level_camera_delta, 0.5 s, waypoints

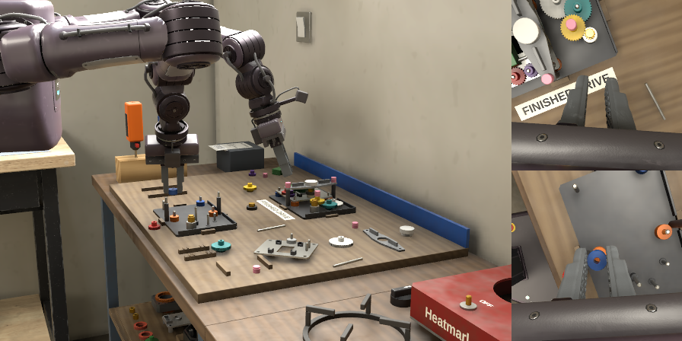R -183 386 1441, -5 94 34, 99 1 14, 18. L 68 361 1491, 34 94 -2, -7 0 -100, 16. Base. Camera 487, 0 24 97, 100 1 0

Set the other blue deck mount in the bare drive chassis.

R467520569500501500482 L500500500 B500500500
